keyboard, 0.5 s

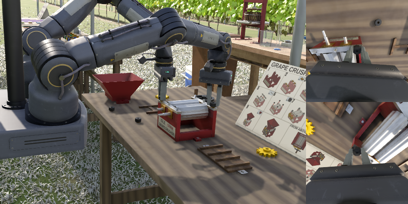R 238 387 1397, 0 100 0, -92 0 39, 23. L 49 388 1464, 0 100 0, -23 0 97, 22. Base. Camera 519, 1 27 96, 100 -4 0

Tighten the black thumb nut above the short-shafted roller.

R> x23 L> e19 x22
